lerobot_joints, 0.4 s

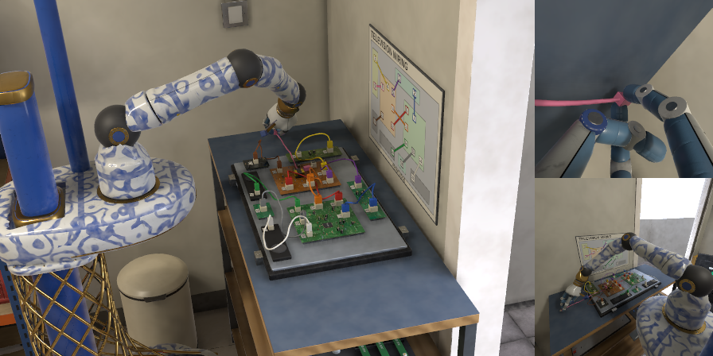R joints 0 69 42 79 5 32 -87, 534 398 32, -9 66 -74, -11 73 67, 17, tips 0 28 102, 11 1 149, -10 0 147. Torso joints 591. Base. Camera 104 -1693 1053, 16 86 -49, 97 -22 -6
{"j1.pos": 0.2, "j2.pos": 68.6, "j3.pos": 42.3, "j4.pos": 79.3, "j5.pos": 5.5, "j6.pos": 31.9, "j7.pos": -87.0, "grip.pos": 12, "thumb_x.pos": 0.0, "thumb_y.pos": 28.2, "thumb_z.pos": 101.8, "index_x.pos": 11.4, "index_y.pos": 1.4, "index_z.pos": 148.6, "middle_x.pos": -9.6, "middle_y.pos": -0.2, "middle_z.pos": 147.0, "t1.pos": 590.6, "forward.pos": 0.0, "left.pos": 0.0, "turn_left.pos": 0.0}

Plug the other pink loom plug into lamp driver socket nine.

{"j1.pos": 0.4, "j2.pos": 67.8, "j3.pos": 42.4, "j4.pos": 79.7, "j5.pos": 5.6, "j6.pos": 32.4, "j7.pos": -86.6, "grip.pos": 1, "thumb_x.pos": 0.0, "thumb_y.pos": 28.0, "thumb_z.pos": 101.0, "index_x.pos": -1.0, "index_y.pos": -0.6, "index_z.pos": 143.3, "middle_x.pos": 2.7, "middle_y.pos": -2.4, "middle_z.pos": 141.4, "t1.pos": 590.6, "forward.pos": 0.0, "left.pos": 0.1, "turn_left.pos": 0.0}
